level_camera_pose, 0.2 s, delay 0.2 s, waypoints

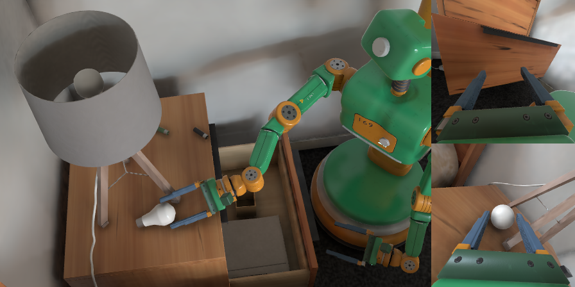R -204 1195 597, -94 16 -29, -33 -61 72, 61. L 259 1539 659, -92 7 39, 36 -29 89, 80. Camera 1826, -6 83 56, 100 7 0
R449799399406516471467439572061 L565885415408507539536471589080

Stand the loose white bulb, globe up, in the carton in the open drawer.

R448799399406515471467439572061
